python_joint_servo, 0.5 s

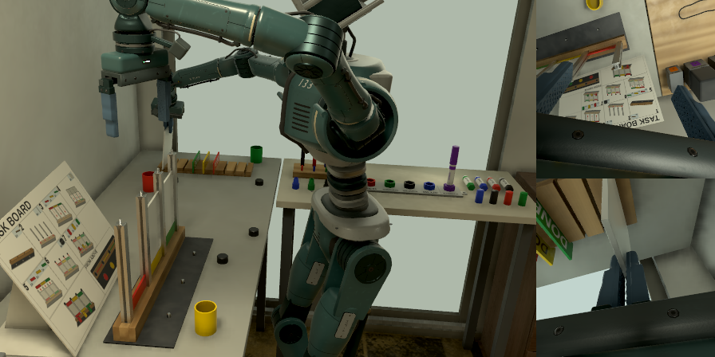R joints 90 71 -112 54 -99 67 -85, 430 -709 153, -1 -37 -93, 96 -26 9, 4. L joints 142 40 -133 67 -54 101 151, 497 354 490, 0 0 -100, 71 71 0, 110. Torso joints 486. Base. Camera 463 1306 763, -19 -91 -37, -98 19 3
right.servo_j([1.570, 1.245, -1.951, 0.939, -1.730, 1.172, -1.491])
right.gripper.move(0.004)
left.servo_j([2.485, 0.706, -2.315, 1.176, -0.947, 1.768, 2.635])
left.gripper.move(0.110)
torso.move(0.486)
base.move(0.000, 0.000, 0.000)

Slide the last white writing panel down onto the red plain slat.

right.servo_j([1.735, 1.123, -1.945, 0.945, -1.759, 1.374, -1.425])
right.gripper.move(0.000)
left.servo_j([2.486, 0.705, -2.315, 1.174, -0.947, 1.769, 2.635])
torso.move(0.485)
